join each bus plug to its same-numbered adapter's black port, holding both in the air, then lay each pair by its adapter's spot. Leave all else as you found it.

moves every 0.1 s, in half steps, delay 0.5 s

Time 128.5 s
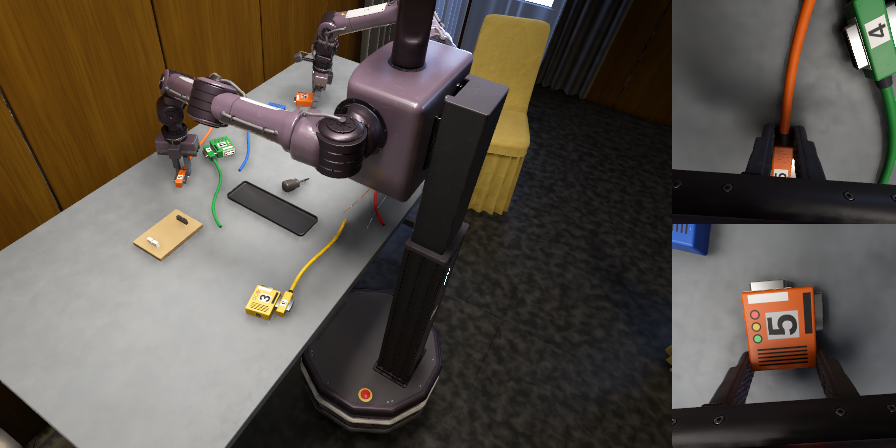C546 R494734631483599500497499600059e569635602 L400735522500600500600500498018e445638467

R500446439476512503500 L510434498512498495500
R501454412464518504500 L526442507509494487500
R500462392454522505500 L544456514508488475500
R498468382450524510500 L569476523510484460500
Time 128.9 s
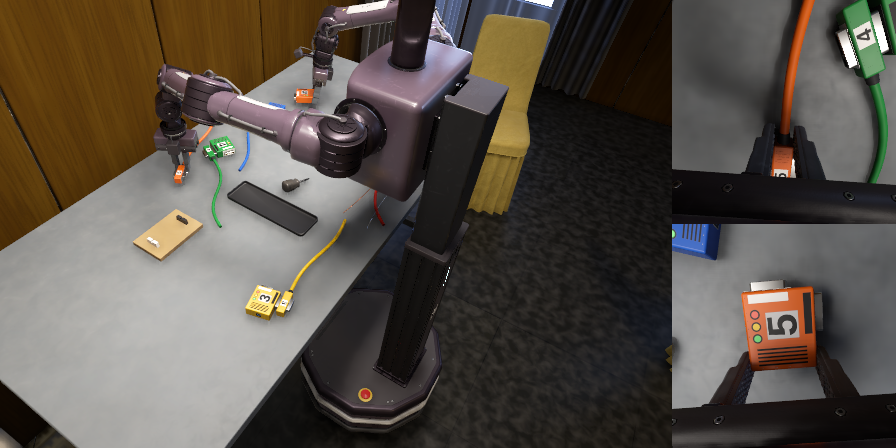C546 R494729630483599499497501600059e570633602 L400729522500600503600500498018e443635463

R497468376448524513500 L589492528509478448500e508522527
R498468375447524515500 L604504534509476439500e506534528
R498466375448524518500 L611506538513474437500
R496466374449524521500 L616510538518472435500
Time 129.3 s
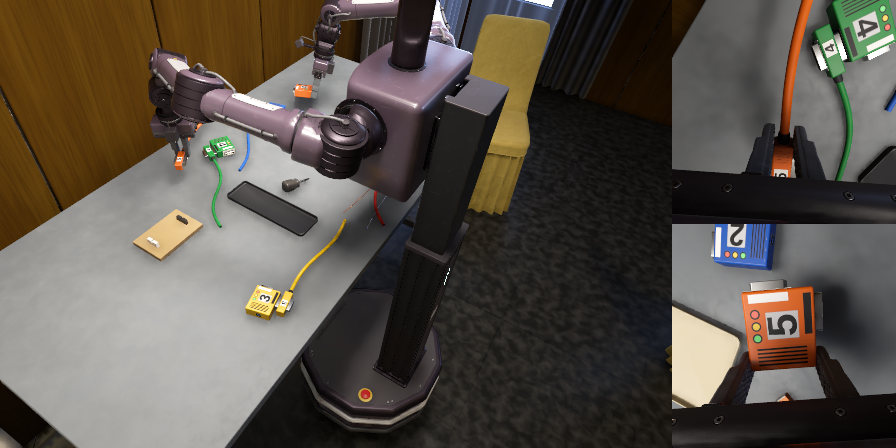C546 R494718615479596480508522597059e575631602 L404717524507599511600493502018e441628456

R495466376450524523500 L614508537524472436500
R494468377451522524500 L612506536528472438500
R495466380454522528500 L610506535531472441500
R496466383455522531500 L608506536534472443500
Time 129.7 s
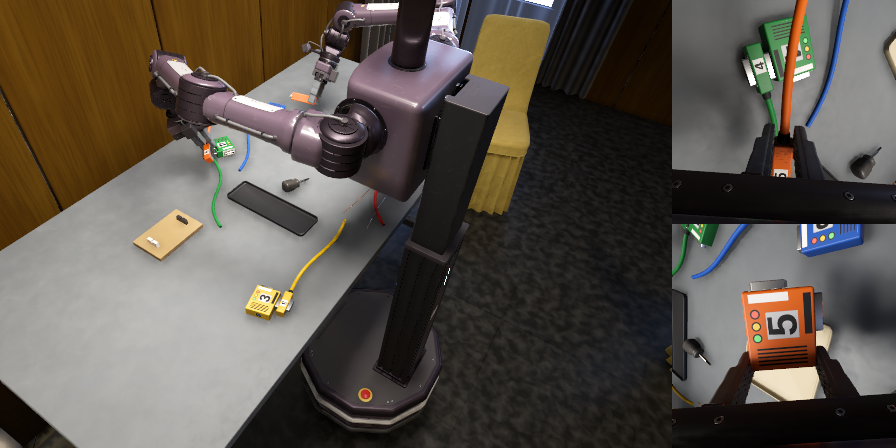C546 R494712590465580451520558579059e587636601 L423716531542588521587454516018e441632459

R495466385457522531500 L604502534537472447500
R493470393461522532500 L593496528535474455500
R494476404465520529500 L578490518530478464500
R493486427472516524500e452526522 L559486508523484474500
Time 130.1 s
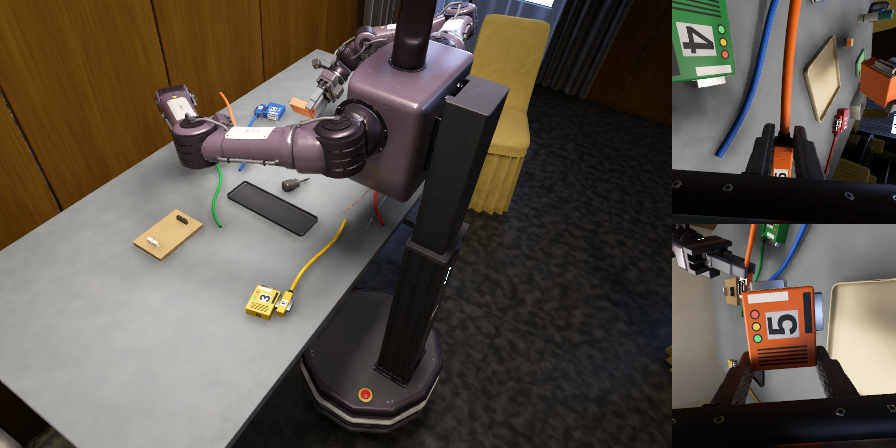C546 R492705563444551435519585549059e603641596 L448717540570555546552417519018e439651448

R492496451479512518500 L540482501515490483500
R492502476490506511500 L522482496
R496508491495502504500 L513486493503498499500
R499504497499502502500
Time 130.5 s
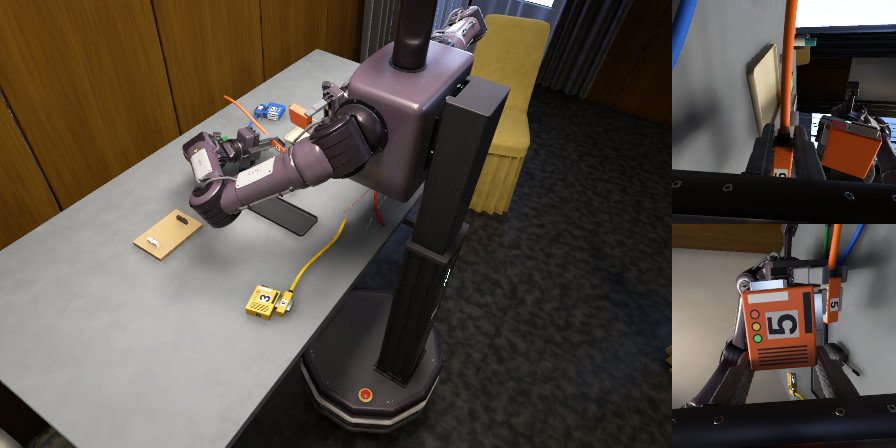C546 R491698539426516435504598519059e608642593 L469717548572514568516401503018e447678433

L505496496
hold
hold
hold
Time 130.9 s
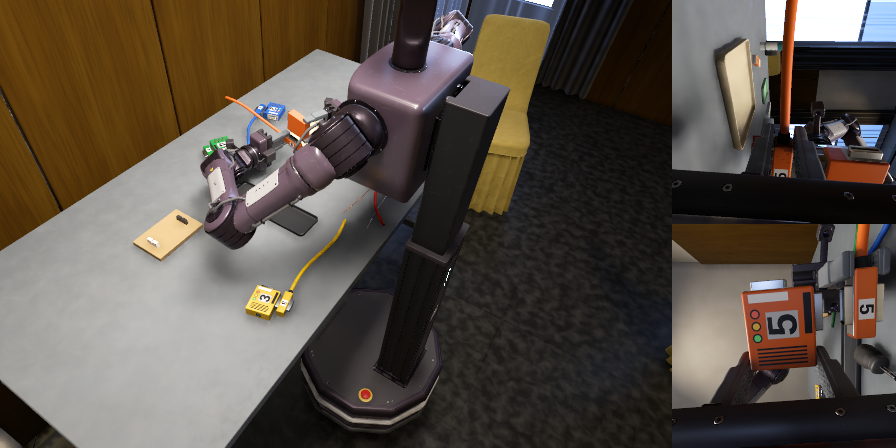C546 R489698531421499439494600506059e599648597 L476714548568500573506400494018e455688426

hold
L501498498
R502498496 L500498500
hold
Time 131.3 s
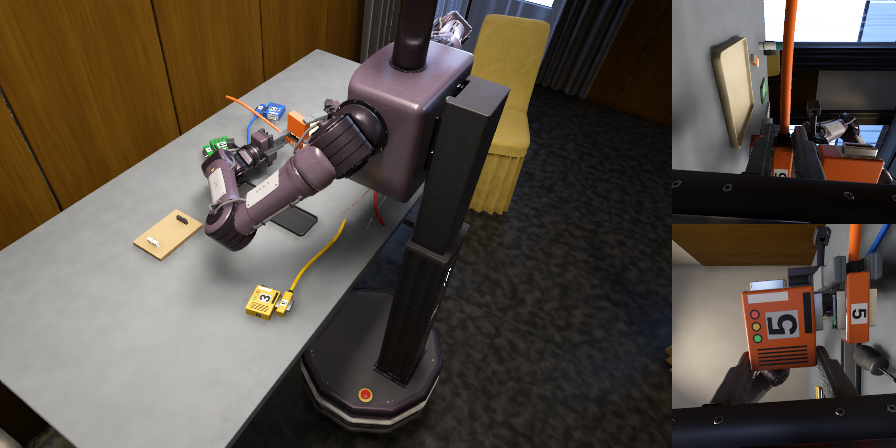C546 R489698531420498440494600506059e598648597 L477713548568500574506400494018e455688425

hold
hold
L503492495
L505486494503502499500
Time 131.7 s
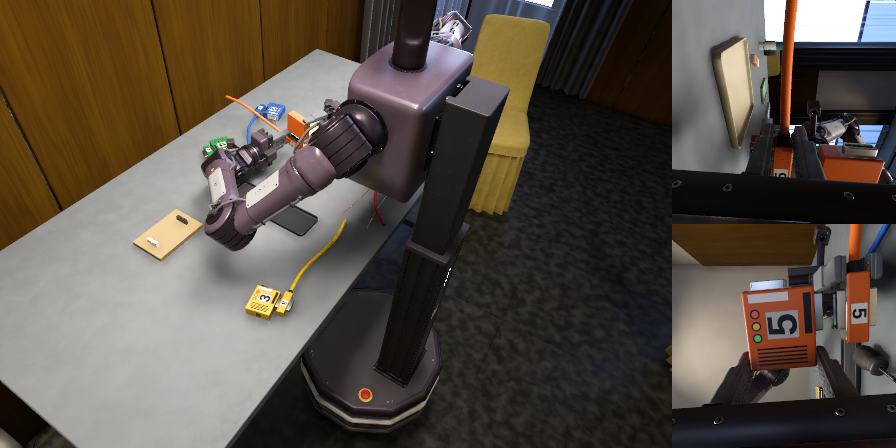C546 R489698531420498440494600506059e598648597 L477714548568500574506400494018e455688425

L505484496
L502486496
R501500498 L501488498
R501502498 L501488498501500498500
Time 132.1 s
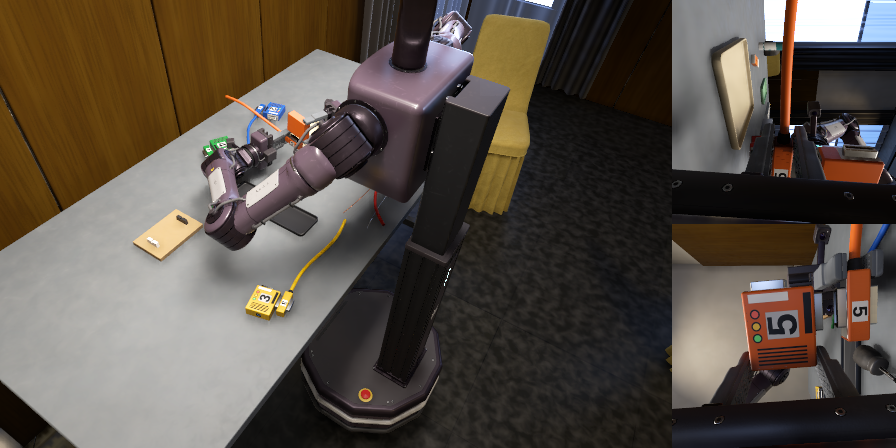C546 R489698531420498440494600506059e598648597 L477713548568500574506400494018e455688425

R501504498501500498500 L504488497
R502508501500502496500 L504488497502502496500
R500510504501502494500 L506486497
R499512506501504494500 L507484495503502495500
